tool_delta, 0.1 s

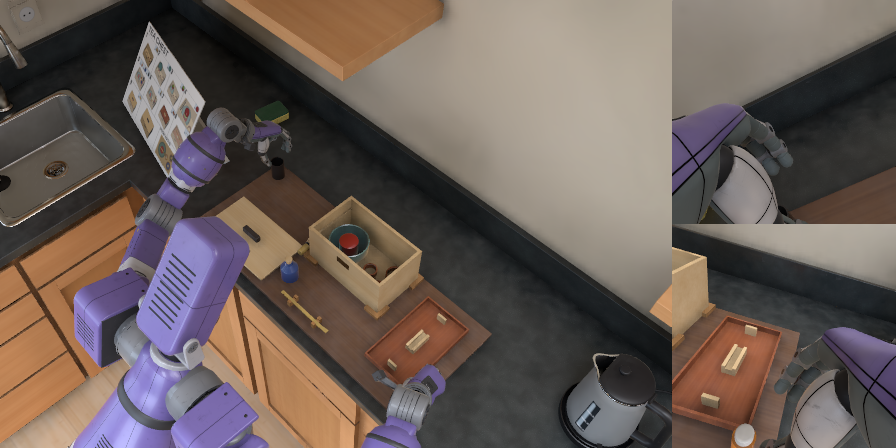R 177 1455 677, -21 94 26, 78 0 63, 44, tips 15 17 124, 24 76 125, 6 77 125, -10 40 66. L -157 1430 1356, 21 98 -2, -66 12 -74, 52, tips 15 -13 125, 24 -80 125, 7 -81 125, -10 -40 66. Base. Camera 1596, 0 79 61, 100 -1 0

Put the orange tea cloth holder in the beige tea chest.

R500500500500500500499t500500500i500499500m500500500r500500500 L454496508503502492500t500500500i500501500m500500500r500500500
